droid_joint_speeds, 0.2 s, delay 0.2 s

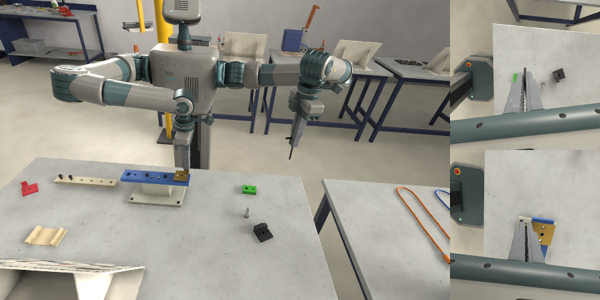R joints 101 7 -96 106 -81 82 7, 485 79 127, 0 1 -100, 100 1 0, 2. L joints 122 69 -99 108 107 -106 -36, 498 451 278, 0 0 -100, 97 24 0, 5. Torso joints 679. Base. Camera 1182 224 724, -81 0 -59, -5 100 6

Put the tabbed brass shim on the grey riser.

[-0.01, -0.01, -0.09, 0.01, -0.04, -0.09, 0.01, 1.00, -0.01, 0.00, 0.00, 0.00, 0.00, 0.01, 0.00, 1.00, 0.004, 0.000, 0.000, 0.00]
